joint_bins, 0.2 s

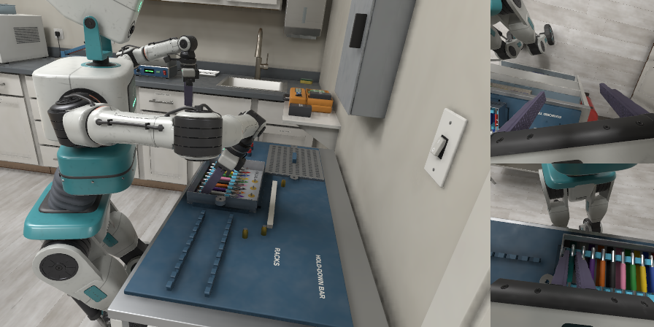R joints 100 40 -107 101 -57 84 -104, 348 -139 45, -45 16 -88, 35 94 -1, 15. L joints 148 85 -126 119 105 -106 35, 329 400 160, 0 0 -100, 0 100 0, 128. Torso joints 312. Base. Camera 246 -973 533, 23 88 -42, 97 -22 7

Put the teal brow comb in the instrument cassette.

133 129 132 128 133 135 131 61 128 128 128 128 128 128 128 255 128 128 128 128
